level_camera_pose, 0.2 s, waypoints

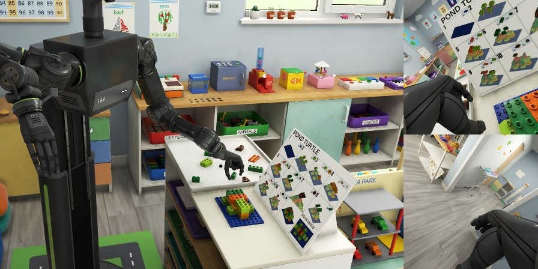R -339 488 923, -1 100 0, 63 1 -78, 81, tips 13 -10 103, 18 89 104, 3 90 105, -11 90 102, -24 88 86. L 171 821 1508, 19 98 -6, -85 13 -50, 24, tips 13 -14 105, 13 -64 105, 5 -37 63, -8 -34 55, -18 -33 50. Base. Camera 910, 2 40 92, 100 -5 0
R415622481499600500563501422081t500500500i500500500m500500500r500500500l500500500 L543705627519598494415513450024t500500500i500500500m500500500r500500500l500500500 B500500500

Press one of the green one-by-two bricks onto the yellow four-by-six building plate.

L542706633518598493426509434027t500502500i500498500
